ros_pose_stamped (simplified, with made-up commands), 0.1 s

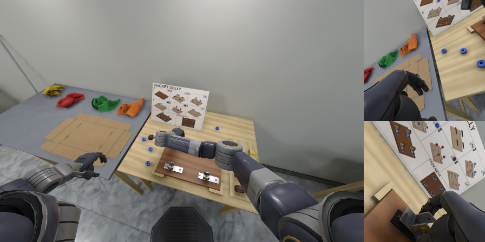R 544 21 70, 0 -32 -95, 97 -22 7, 23, tips 14 28 124, 24 65 125, 6 65 125, -10 43 56, -22 42 51. L 330 401 161, 0 -1 -100, -100 0 0, 51, tips 15 -14 124, 24 -79 126, 6 -80 125, -10 -40 66, -21 -39 60. Base. Head 0 49. Camera 111 2 757, 66 0 -75, 0 -100 0
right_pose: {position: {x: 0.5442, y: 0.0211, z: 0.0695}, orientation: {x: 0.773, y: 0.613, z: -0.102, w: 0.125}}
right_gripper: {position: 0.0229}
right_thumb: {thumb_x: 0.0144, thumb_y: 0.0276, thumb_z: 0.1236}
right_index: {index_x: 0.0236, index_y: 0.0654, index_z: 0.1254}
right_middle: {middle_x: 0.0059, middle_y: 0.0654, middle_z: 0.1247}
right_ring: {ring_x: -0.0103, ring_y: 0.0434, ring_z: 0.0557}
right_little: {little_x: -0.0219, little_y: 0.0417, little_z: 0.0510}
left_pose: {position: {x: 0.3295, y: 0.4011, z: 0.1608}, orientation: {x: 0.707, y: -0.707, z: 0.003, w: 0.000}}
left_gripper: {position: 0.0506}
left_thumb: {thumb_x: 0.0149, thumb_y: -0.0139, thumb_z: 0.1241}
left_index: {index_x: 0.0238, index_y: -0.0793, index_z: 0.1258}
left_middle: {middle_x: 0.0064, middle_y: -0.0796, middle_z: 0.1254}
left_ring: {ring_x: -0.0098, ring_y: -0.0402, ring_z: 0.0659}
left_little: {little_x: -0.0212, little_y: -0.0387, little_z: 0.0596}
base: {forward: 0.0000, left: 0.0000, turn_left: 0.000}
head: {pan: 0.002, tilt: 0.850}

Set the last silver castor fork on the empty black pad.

right_pose: {position: {x: 0.5452, y: 0.0203, z: 0.0668}, orientation: {x: 0.771, y: 0.617, z: -0.099, w: 0.123}}
right_gripper: {position: 0.0081}
right_thumb: {thumb_x: 0.0174, thumb_y: 0.0456, thumb_z: 0.1186}
right_index: {index_x: 0.0220, index_y: 0.0535, index_z: 0.1216}
right_middle: {middle_x: 0.0054, middle_y: 0.0567, middle_z: 0.1211}
right_ring: {ring_x: -0.0105, ring_y: 0.0428, ring_z: 0.0559}
right_little: {little_x: -0.0212, little_y: 0.0410, little_z: 0.0513}
left_pose: {position: {x: 0.3294, y: 0.4012, z: 0.1608}, orientation: {x: 0.707, y: -0.707, z: 0.003, w: 0.000}}
left_thumb: {thumb_x: 0.0150, thumb_y: -0.0140, thumb_z: 0.1241}
left_index: {index_x: 0.0238, index_y: -0.0794, index_z: 0.1257}
left_ring: {ring_x: -0.0099, ring_y: -0.0402, ring_z: 0.0660}
left_little: {little_x: -0.0209, little_y: -0.0388, little_z: 0.0596}
base: {forward: 0.0001, left: 0.0000, turn_left: 0.000}
head: {pan: 0.000, tilt: 0.849}
